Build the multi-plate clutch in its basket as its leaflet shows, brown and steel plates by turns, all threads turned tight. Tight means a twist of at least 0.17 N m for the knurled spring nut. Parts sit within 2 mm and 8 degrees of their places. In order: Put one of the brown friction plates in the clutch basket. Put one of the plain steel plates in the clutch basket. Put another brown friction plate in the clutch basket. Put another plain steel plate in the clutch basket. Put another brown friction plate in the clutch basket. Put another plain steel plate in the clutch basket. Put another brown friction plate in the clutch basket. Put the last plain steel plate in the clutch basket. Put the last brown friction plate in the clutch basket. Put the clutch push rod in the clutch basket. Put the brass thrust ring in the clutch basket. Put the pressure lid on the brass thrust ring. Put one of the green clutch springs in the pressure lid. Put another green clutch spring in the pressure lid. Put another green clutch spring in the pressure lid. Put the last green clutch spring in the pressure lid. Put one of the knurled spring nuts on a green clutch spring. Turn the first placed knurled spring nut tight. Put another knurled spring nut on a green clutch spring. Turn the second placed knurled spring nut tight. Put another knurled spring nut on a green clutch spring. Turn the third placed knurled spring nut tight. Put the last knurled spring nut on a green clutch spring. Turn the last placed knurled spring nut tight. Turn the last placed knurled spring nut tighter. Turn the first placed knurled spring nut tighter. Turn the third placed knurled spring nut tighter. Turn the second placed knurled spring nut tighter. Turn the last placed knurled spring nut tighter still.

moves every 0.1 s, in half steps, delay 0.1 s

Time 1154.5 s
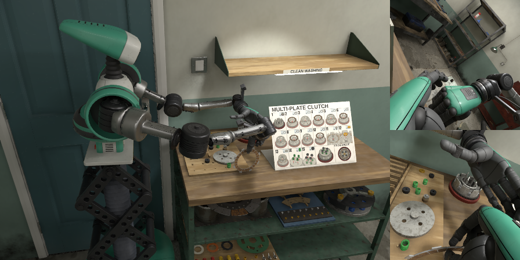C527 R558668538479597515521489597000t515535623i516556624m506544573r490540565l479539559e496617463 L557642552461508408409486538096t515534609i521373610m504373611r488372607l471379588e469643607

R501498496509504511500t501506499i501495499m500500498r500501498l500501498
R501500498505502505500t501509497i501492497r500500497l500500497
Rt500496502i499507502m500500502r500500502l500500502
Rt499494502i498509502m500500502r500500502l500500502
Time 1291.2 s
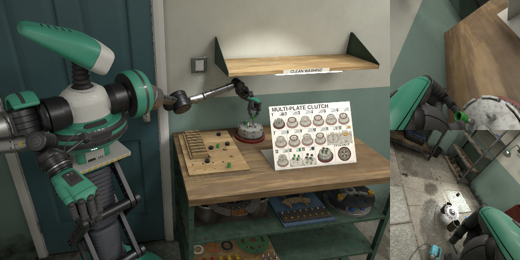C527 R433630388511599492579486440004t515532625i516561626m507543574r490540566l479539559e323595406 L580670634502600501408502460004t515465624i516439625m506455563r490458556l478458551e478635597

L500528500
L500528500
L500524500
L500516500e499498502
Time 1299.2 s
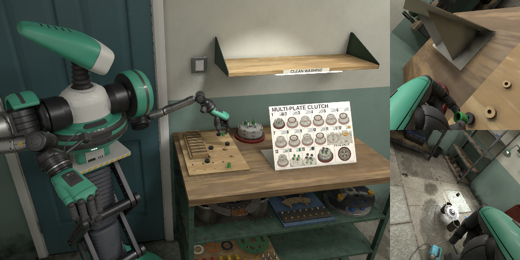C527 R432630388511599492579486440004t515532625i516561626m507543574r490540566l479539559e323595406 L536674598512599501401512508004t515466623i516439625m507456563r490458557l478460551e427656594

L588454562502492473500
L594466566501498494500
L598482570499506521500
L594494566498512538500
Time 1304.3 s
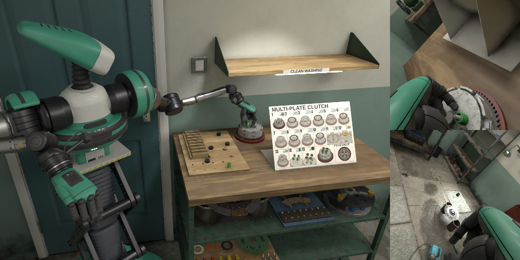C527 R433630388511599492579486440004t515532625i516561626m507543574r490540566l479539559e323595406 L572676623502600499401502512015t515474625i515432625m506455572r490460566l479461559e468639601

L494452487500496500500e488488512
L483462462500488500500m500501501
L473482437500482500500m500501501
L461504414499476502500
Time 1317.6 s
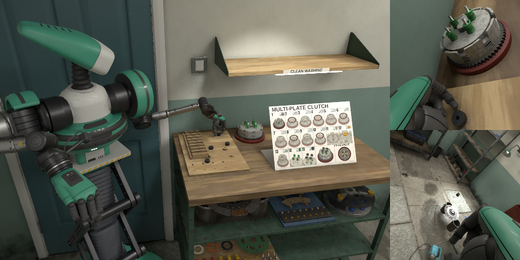C527 R433630388511599492579486440004t515532625i516561626m507543574r490540566l479539559e323595406 L532693627500600500421500438021t515478624i515428626m506456574r490460566l479461559e429656595

L500500500t500494500i500506500
Lt500495500i500506500
Lt499496500i500506500
Lt499500500i501507500
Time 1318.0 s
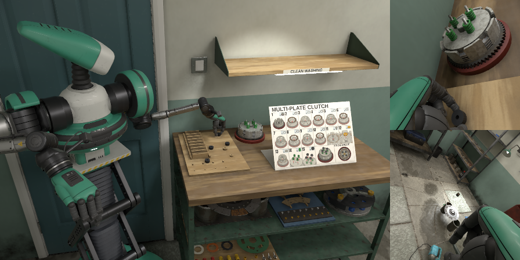C527 R433630388511599492579486440004t515532625i516561626m507543574r490540566l479539559e323595406 L532693626500600500421500438011t515472625i515435626m506456574r490460566l479461559e429656595

Lt500495498i501506498r500500499
Lt502489497i502510496m500500497r500500497l500499498
Lt503483495i502513495l501500497
Lt502484496m500500497r500500497l501499497
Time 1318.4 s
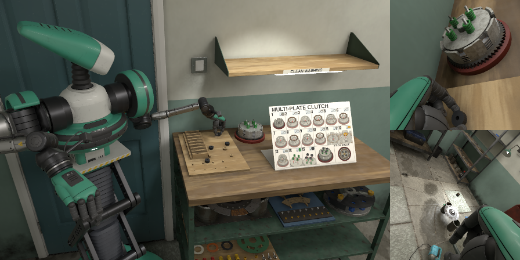C527 R433630388511599492579486440004t515532625i516561626m507543574r490540566l479539559e323595406 L532693626500600500421500438010t515471624i516438625m506456573r490460564l479461558e429656595

Lm500500497r500500497l501499497
Lm500500497r500500497
Lm500500497r500500497l500500498
L500498500
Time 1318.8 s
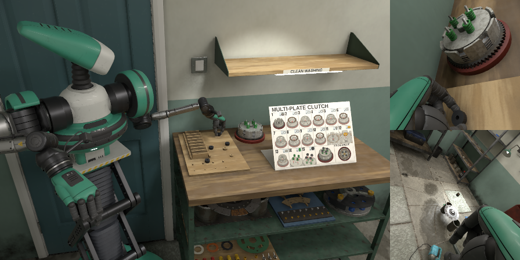C527 R433630388511599492579486440004t515532625i516561626m507543574r490540566l479539559e323595406 L532693626500600500421500438009t515471624i516438625m506456569r490460561l479460555e429656595

L500490500500498500500m500500497r500499497l500500498
L500478500
L504458500m500500497r500499498l500499498
L513440501501500498500
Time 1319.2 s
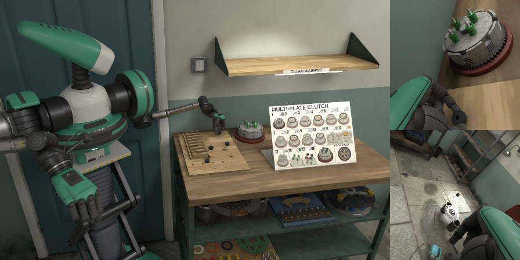C527 R433630388511599492579486440004t515532625i516561626m507543574r490540566l479539559e323595406 L532690627500600500422500437009t515470624i516438625m506456566r490459558l479460552e429655596

L535430507501500491500m500499498r499499499l500499499
L561430511499500486500
L582434514500500481500
L597440516500498484500t502485496m500500499r500499499l500499500
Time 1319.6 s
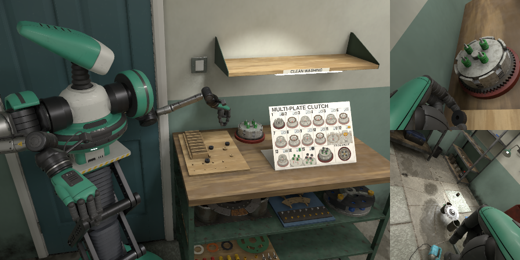C527 R432630388511599492579486440004t515532625i516561626m507543574r490540566l479539559e323595406 L541676628507600500422505437009t515470624i516438625m506455563r490458557l478459551e436653598

L605452519500492496500e602460517
L611464518500486507500e620442514
L597486514501482514500
L573506511499484518500
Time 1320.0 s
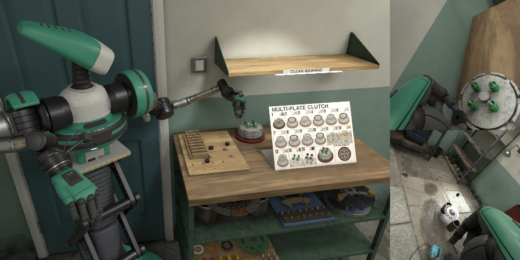C527 R433629388511599492579486440004t515532625i516561626m507543574r490540566l479539559e323594406 L560667631509600499426507434009t515470624i516438625m507455563r490457556l478458551e457645601

L540516508500490512500
L514516504501496505500
hold
hold
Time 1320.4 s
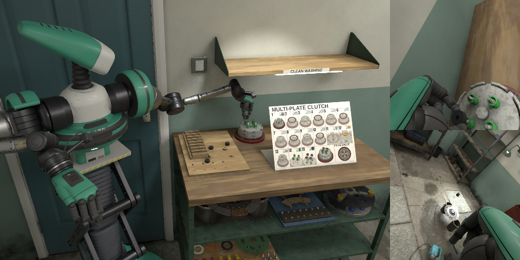C527 R433630388511599492579486440004t515532625i516561626m507543574r490540566l479539559e323594406 L570670633500600499431500428009t515470624i516437625m507455563r490457556l478458551e470638600

L500500500
hold
hold
L500502500
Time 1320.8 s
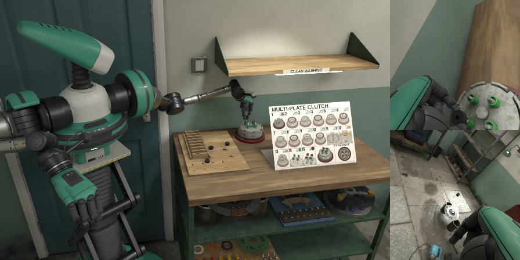C527 R433630388511599492579486440004t515532625i516561626m507543574r490540566l479539559e323594406 L570670633500600500431500428009t515470624i516437625m507455563r490457556l478458551e470638600

L500504500502500501500
L500508500
L502510501502500501500
L502512501
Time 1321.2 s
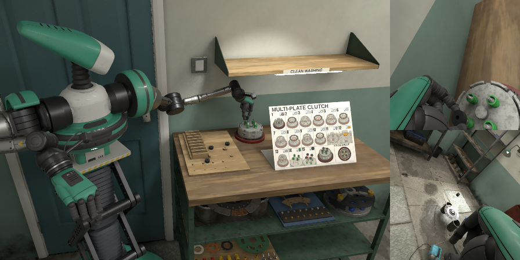C527 R433630388511599492579486440004t515532625i516561626m507543574r490540566l479539559e323594406 L570671633500600500431500428009t515470624i516438625m507455563r490457556l478458551e470638600

L500510500t503485496
L500508500
L500506500
hold
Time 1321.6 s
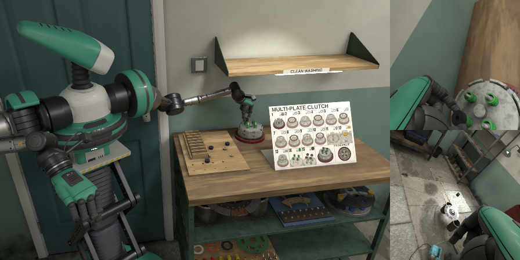C527 R432630388511599492579486440004t515532625i516561626m507543574r490540566l479539559e323594406 L570673633500600501431500428009t516471624i516438625m507455563r490457556l478458551e470639600

hold
L503504499499536502500
L503504499499572502500
L500504500500588500500
L500504500500588500500
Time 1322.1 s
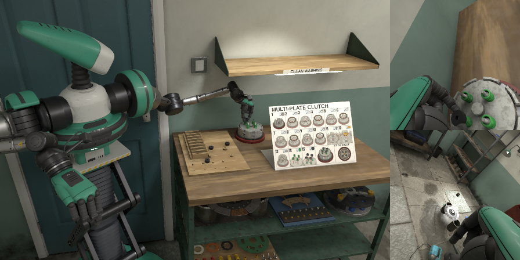C527 R432630388511599492579486440004t515532625i516561626m507543574r490540566l479539559e323594406 L570673633499600501415499447009t516471624i515438625m507455563r490457556l478458551e469639601

L502504501500588500500
L503504499498584499500
L503502499498554499500
L503502499498522499500
